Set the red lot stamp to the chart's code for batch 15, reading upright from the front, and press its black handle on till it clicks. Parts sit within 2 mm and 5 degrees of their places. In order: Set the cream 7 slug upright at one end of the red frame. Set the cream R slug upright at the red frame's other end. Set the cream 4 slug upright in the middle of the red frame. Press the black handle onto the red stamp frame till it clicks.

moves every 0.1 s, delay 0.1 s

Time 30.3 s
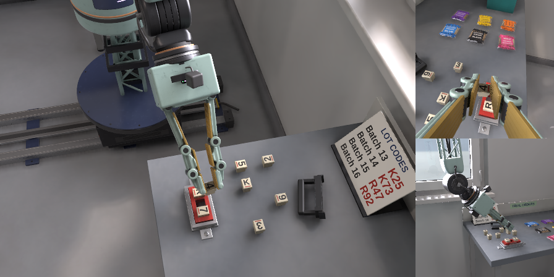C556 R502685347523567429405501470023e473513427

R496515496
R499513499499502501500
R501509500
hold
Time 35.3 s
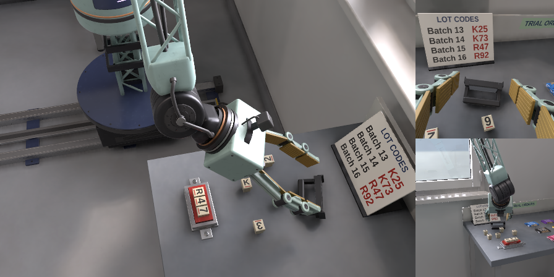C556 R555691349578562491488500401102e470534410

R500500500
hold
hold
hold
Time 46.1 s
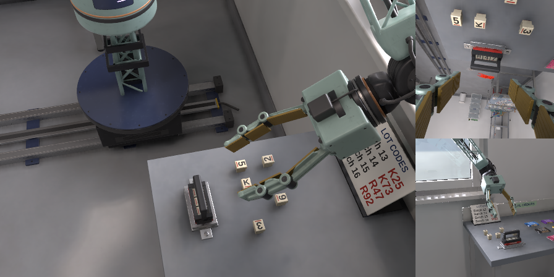C556 R521672347422560483521500402098e522551432

hold
hold
hold
hold
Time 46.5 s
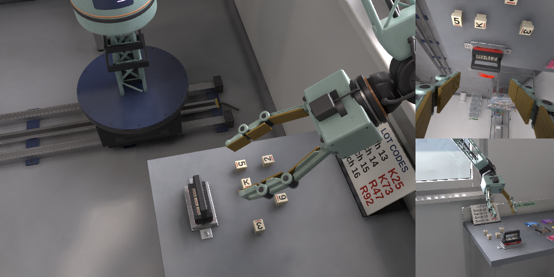C556 R521672347422560484521500402098e523552432

hold
hold
hold
hold
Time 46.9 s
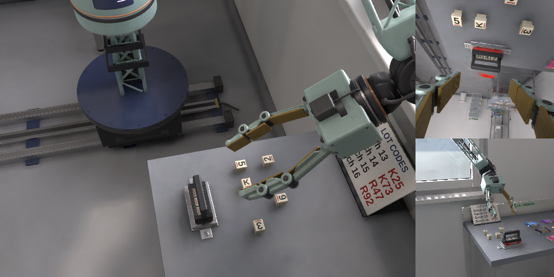C556 R521672347422560484521500402098e523552432

hold
hold
hold
hold
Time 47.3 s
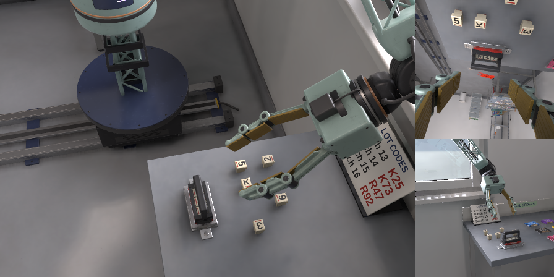C556 R521672347422560484521500402098e523552432

done
